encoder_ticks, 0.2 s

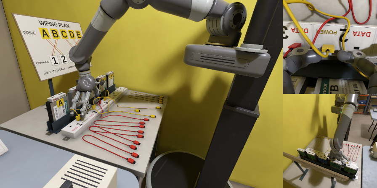R joints -49 75 -27 71 -129 -59 100, 573 326 61, -12 -10 -99, -33 94 -5, 26, tips 0 -26 158, 30 124 157, 0 24 160, -30 125 155. Torso joints 862. Base. Camera -53 755 454, 52 -76 -39, -80 -59 8
1489,2905,1740,2857,576,1376,3189,26,0,-26,158,30,124,157,0,24,160,-30,125,155,862,0,0,2048

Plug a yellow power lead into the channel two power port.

1484,2883,1734,2874,576,1366,3189,31,0,-29,159,30,125,157,0,25,161,-30,124,157,863,0,0,2048
